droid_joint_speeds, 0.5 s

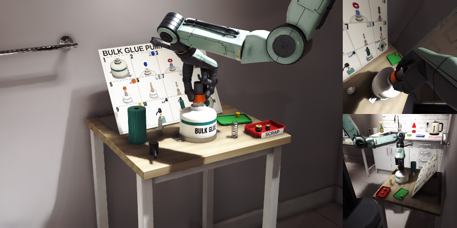R joints -28 16 83 -37 -109 101, 550 112 146, 0 0 -100, 15 -99 0, 38, tips 18 26 148, 31 84 150, 8 83 150, -13 52 67. Torso joints 768. Camera -647 963 607, 80 -50 -34, -53 -85 -1

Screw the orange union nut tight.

[0.07, -0.41, 0.54, 0.10, 0.75, -1.24, 0.56, 0.002, -0.012, 0.000, 0.000, 0.013, 0.000, 0.000, 0.017, 0.001, 0.000, -0.003, 0.010, 0.000]
